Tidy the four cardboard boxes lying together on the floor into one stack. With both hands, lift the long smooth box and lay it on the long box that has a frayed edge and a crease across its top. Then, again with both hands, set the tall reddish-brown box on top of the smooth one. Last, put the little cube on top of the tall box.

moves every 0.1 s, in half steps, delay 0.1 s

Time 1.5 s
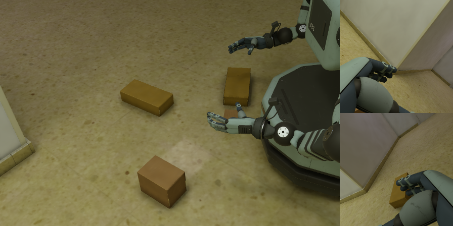C542 R550726590429509430432514571081t513490603i518589604m503590605r489590602e632670630 L521705474460508591591498541081t513510603i518411604m503411605r489410602e578664395

hold
Rt506503501i500503499m500501500
Rt531522501i501508497m500508499r500503499
Rt549548489i503521488m500521494r499511496
Rt543570472i504527481m500528489r497524487
Rt510576460i504523481m500525486r496526483
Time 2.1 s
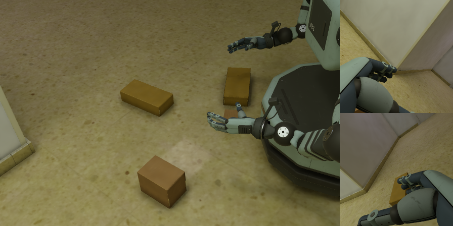C542 R550726590429509430432514571072t553519601i519602598m503604602r489597600e632670630 L521705474460508591591498541081t513510603i518411604m503411605r489410602e578664395

Rt489554469i502514486m500519486
Rt482528484i501505494r498510491
Rt488510496m501506494
Rt492505499i500500499r500502498
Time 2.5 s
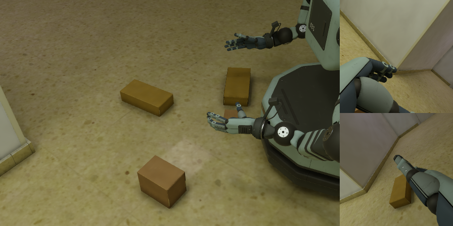C542 R550726590429509430432514571027t553583564i522619584m503627587r485621583e633670630 L521705474460508591591498541081t513510603i518411604m503411605r489410602e578664395

Lt506497501i500497499m500499500
Rt497502499i500501499 Lt531478501i501492497m500492499r500497499
Ri500501499 Lt549452489i503479488m500481496r499489496
Lt543430472i504473481m500470487r497477487
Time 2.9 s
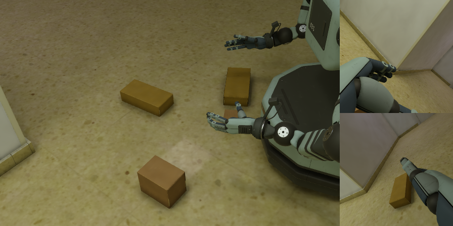C542 R550726590429509430432514571024t547587563i522618585m504629585r485622582e633670630 L521705474460508591591498541081t531500605i518406602m503406605r489408602e578664395

Rt501500499i500502498 Lt510425460i504477481m500471483r496474483
Lt489446469i502486486m500484489
Rt500500499i500502497 Lt483471483i501495494m500492493
Rt499500500 Lt489489493m501496495r499496496
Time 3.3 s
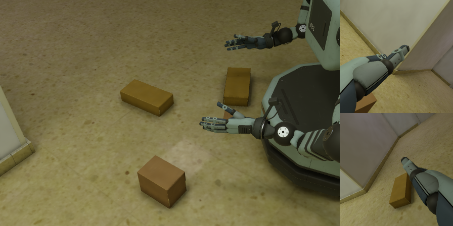C542 R550726590429509430432514571025t547587562i522619583m504629585r485622582e633670630 L521705474460508591591498541030t557420567i522381584m503375590r486381585e578664395

Ri500501499 Lt492495498i500500499
R491496500504496500500i500500499
R475492500513492498500 Lt497498499i500499499
R461490501519486494500i500501498 Li500499499m500500501
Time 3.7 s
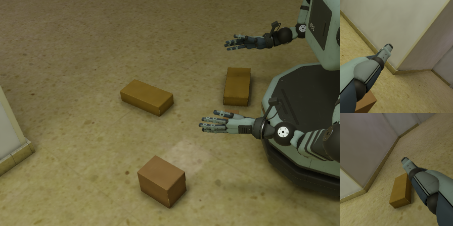C542 R549725590431512429430513570024t546587562i522619583m504629585r485622582e630668631 L521705474460508591591498541023t547413563i522383586m504372585r485378582e578664395

R453486502524482493500
R451484503529480493500 L503498499t501500500i500498498m499500500
R449484502529480493500
R452486501529480493500 Li500498497m500499499
